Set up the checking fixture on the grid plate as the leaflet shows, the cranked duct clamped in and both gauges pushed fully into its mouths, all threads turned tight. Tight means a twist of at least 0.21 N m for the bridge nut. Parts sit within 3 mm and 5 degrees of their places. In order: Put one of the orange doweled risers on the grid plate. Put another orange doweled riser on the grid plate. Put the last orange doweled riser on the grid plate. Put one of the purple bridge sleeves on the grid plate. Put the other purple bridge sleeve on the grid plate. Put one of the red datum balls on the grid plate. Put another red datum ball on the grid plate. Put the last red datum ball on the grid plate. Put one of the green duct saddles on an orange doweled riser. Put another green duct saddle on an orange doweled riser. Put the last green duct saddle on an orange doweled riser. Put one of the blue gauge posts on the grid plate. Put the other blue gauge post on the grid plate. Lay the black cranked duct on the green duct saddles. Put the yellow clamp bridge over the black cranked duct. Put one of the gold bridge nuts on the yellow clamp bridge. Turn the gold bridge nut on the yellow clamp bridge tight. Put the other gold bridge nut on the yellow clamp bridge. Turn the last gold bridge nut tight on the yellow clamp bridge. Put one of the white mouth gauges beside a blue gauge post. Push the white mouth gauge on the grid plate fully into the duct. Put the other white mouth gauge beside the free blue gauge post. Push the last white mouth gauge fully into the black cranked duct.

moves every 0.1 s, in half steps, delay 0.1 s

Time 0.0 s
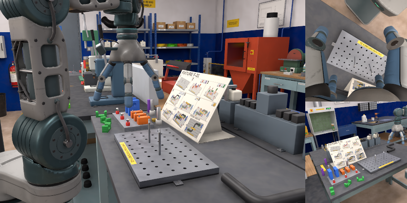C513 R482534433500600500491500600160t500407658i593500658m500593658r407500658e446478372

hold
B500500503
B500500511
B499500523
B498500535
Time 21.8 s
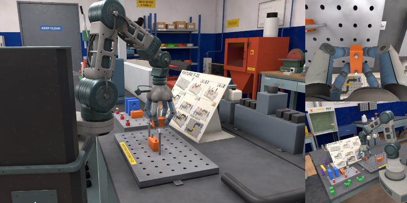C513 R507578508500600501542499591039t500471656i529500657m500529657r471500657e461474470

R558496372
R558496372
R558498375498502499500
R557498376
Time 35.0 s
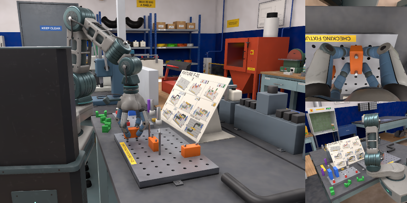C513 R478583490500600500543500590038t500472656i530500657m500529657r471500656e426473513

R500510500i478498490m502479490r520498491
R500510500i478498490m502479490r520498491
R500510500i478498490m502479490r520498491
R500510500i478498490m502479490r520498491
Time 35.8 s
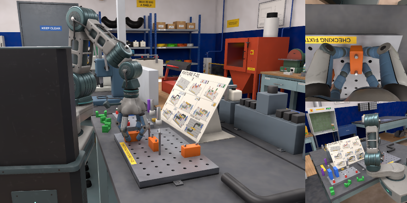C513 R478587490500600500543500590038t500472656i530500657m500529657r471500656e429474512

Ri478498490m502479490r520498491
Ri478498490m502479490r520498491
Ri478498490m502479490r520498491
Rt500506498i489499496m501489496r510499496
Rt500499500i501500500m500499500r499500500
Rt500498500i502500500m500502500r498500500
Rt500496500i504500500m500504500r496500500
Rt500491500i509500500m500509500r491500500
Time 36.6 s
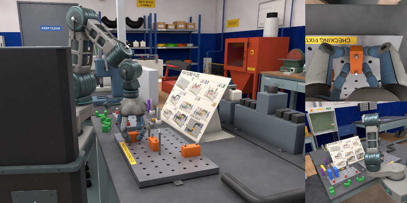C513 R478587490500600500544500590043t500470656i532500657m500531657r469500657e429474512

Rt500489500i510500500m500511500r489500500
Rt500492501m500508500r489500501
Ri503500500m500504500r491500501
R502486501r494500501
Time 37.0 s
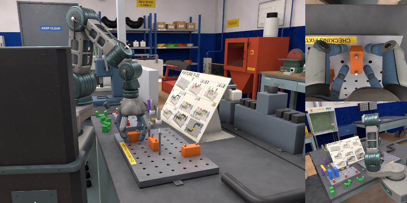C513 R478587490500600500544500590063t500459657i541500657m500541657r459500657e429474512

R502462501
R501440506t500511500i489500500m500489500r510500500
R501430513t500512500r512500500
R505436535t500512500i489500500m500489500r512500500
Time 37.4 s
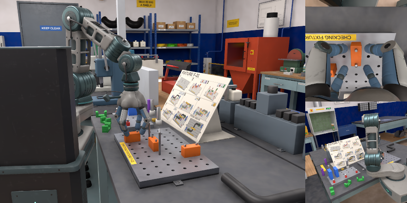C513 R478578490500600500544500590055t500463658i537500657m500538657r459500658e425473514

R507452566t500505500i496500500m500495500r507500500
R510468597t500502500i496500500m500496500r506500500
R513480621t500501500i499500500m500499500r502500500
R514488634t500505498i493500498m500493498r507500497
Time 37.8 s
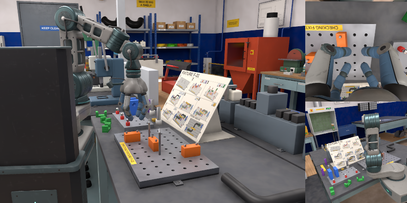C513 R480569506500600500544500590039t500471658i530500657m500529657r469500658e416473517

R516492638500500500500t500501500i500500501m500499500r501500500
R516492638i499500500r502500500
R516494638t500498501i501500501
R516494638
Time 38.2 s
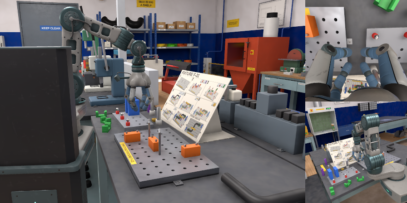C513 R483567535500600499544501590035t500473657i528500657m500527657r472500657e418473519

R516492638t500499500
R516492638e539522552
R516494638
R516494638
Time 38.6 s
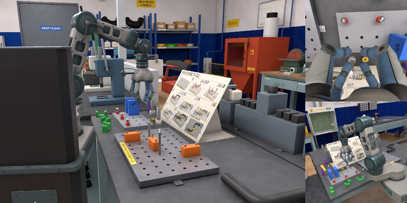C513 R486565564500600499544501590036t500472657i528500657m500528657r472500657e426476527

R519494637
R519494637
R516494638
R518494635
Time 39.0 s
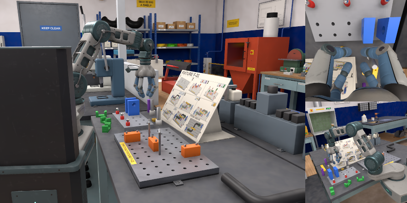C513 R488563593500600499544501590036t500472657i528500657m500528657r472500657e436483542

R519498633
R517508619
R515522598
R513532565
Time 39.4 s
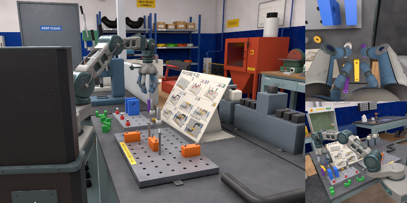C513 R491563619499600499544501590036t500472657i528500657m500528657r472500657e448498559

R510538534
R508532513
hold
hold
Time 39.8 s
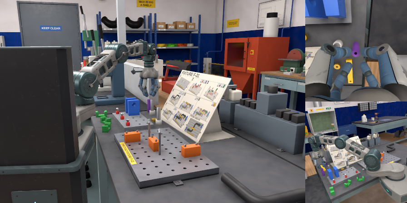C513 R492570626500600499544501590036t500472657i528500657m500528657r472500657e453508566

R501500498
hold
R500504500
R501524498501502498500
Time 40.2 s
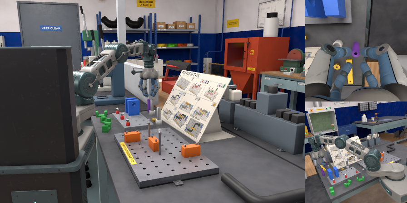C513 R492570626500600500544500590036t500472657i528500657m500528657r472500657e453508566

R502546497
R501552498
R503546500
R500528500
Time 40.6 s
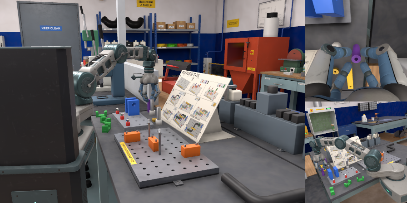C513 R492579626500600500544500590036t500472657i528500657m500528657r472500657e452508566

hold
hold
Rt500506500i494500500m500495500r506500500
Rt500512500i488500500m500489500r512500500
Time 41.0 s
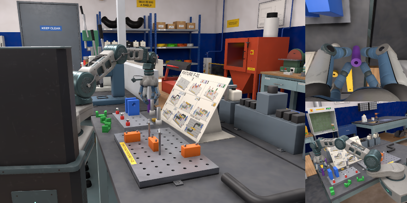C513 R492581626500600500544500590036t500472657i528500657m500528657r472500657e452509566

R500500500t500512500i488500500m500489500
Rt500502499i498500499m500498499r502500499
Rt500505497i491500496m500492496r508500496
Rt500510493i483500490m500483490r517500490
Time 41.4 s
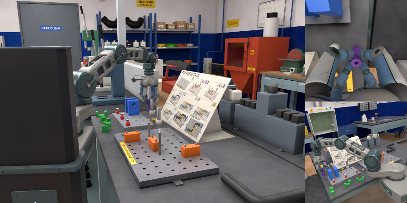C513 R492581626500600500544500590022t500480658i520500658m500521658r479500658e452509566

Rt500514493i478500488m500478488r522500488
hold
Rt500512494r520500489
hold
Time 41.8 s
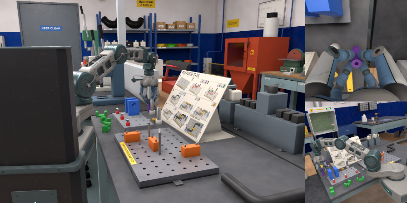C513 R492581626500600500544500590018t500482656i518500657m500519656r481500656e452509566

hold
R501474498
R501446496
R501422488
R501412481e496474485
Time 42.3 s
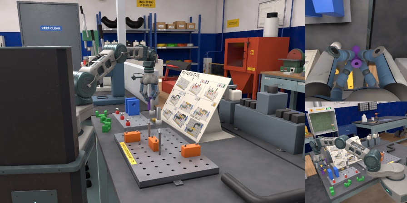C513 R492576625500600500544500590018t500482656i518500657m500519656r481500656e452507565

R500410468e492468480
R499414456
R500422444e492440455
R501434432e493432444
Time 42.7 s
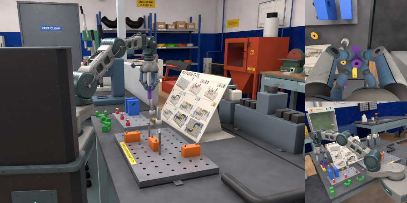C513 R492558619501600501544499590018t500482656i518500657m500519656r481500656e450500560

R501446425e482438441
R500456420e474448443
R500466410e469452439
R499474400e465456434
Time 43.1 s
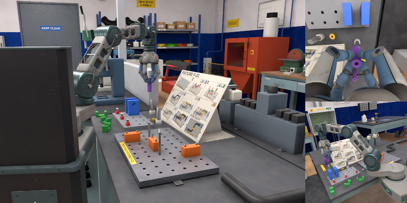C513 R493545604501600501544499590018t500482656i518500657m500519656r481500656e446487548

R501480393e464460433
R500488388499500502500e463466435
R503494377e458470434
R501500369e456474437
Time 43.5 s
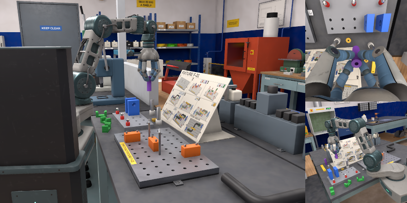C513 R493541582501600501544499590018t500482656i518500657m500519656r481500656e439478534

R502502365
R503504366t500511495
R503504366
R503504366
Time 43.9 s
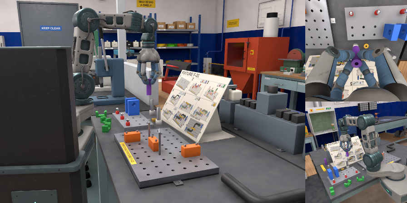C513 R494542554500600501544499590018t500482656i518500657m500519656r481500656e429473521

R503504363
R503506363
R505506364
R505504364
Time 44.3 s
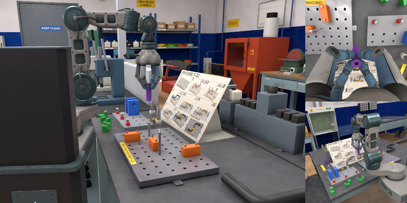C513 R494543526501600501544499590018t500482656i518500657m500519656r481500656e422473514

R504504369
R502506375
R502510392
R503516412
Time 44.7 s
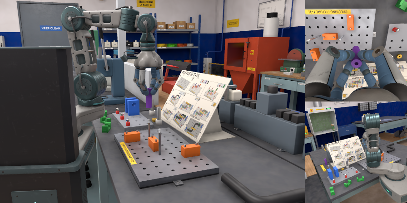C513 R494544498500600501544499590018t500482656i518500657m500519656r481500656e424473514

R505524445
R501530474
R500520493
hold
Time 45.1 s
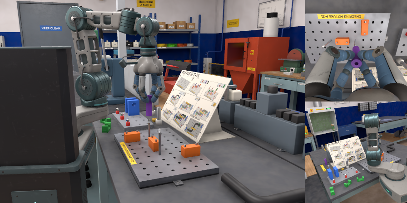C513 R495549486500600500544499590018t500482656i518500657m500519656r481500656e429473513

hold
hold
R501500498
R502500497503500500500
R502502497504500498500
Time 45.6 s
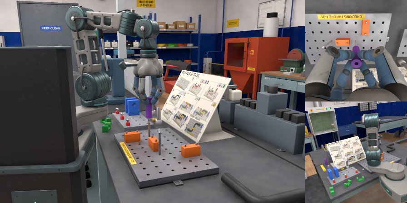C513 R495550485500600500544500590018t500482656i518500657m500519656r481500656e429473513

R501506498
R498510499
R500512500
R500512500
